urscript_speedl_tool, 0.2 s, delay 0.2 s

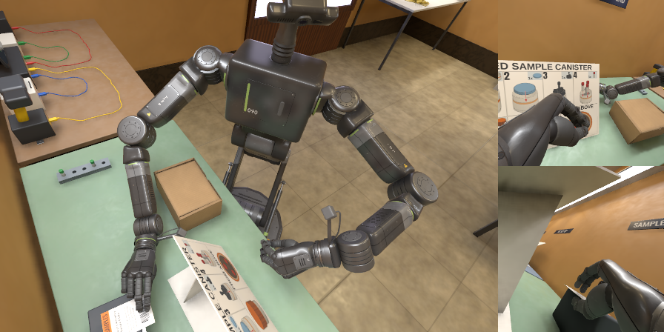R -164 769 156, 12 47 -87, 6 -88 -47, 15, tips 15 32 124, 23 63 125, 6 61 126, -10 40 66, -21 39 60. L 138 642 280, -42 71 57, 80 0 60, 0, tips 15 -42 124, 24 -51 126, 6 -50 125, -10 -41 60, -21 -40 55. Base. Camera 1648, 11 76 65, 99 -14 0

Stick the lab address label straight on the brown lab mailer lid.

speedl(in_tool([0.000, 0.000, 0.000, 0.00, 0.00, 0.00]), a=5) # right
rq_move(252) # right
set_thumb([0.000, 0.011, 0.000]) # right
set_index([0.000, -0.017, 0.000]) # right
set_middle([0.000, -0.018, 0.000]) # right
set_ring([0.000, 0.000, 0.000]) # right
set_little([0.000, 0.000, 0.000]) # right
speedl(in_tool([0.000, 0.000, 0.000, 0.00, 0.00, 0.00]), a=5) # left
rq_move(255) # left
set_thumb([0.000, 0.000, 0.000]) # left
set_index([0.000, 0.000, 0.000]) # left
set_middle([0.000, 0.000, 0.000]) # left
set_ring([0.000, 0.000, 0.000]) # left
set_little([0.000, 0.000, 0.000]) # left
set_base([0.000, 0.000, 0.00])
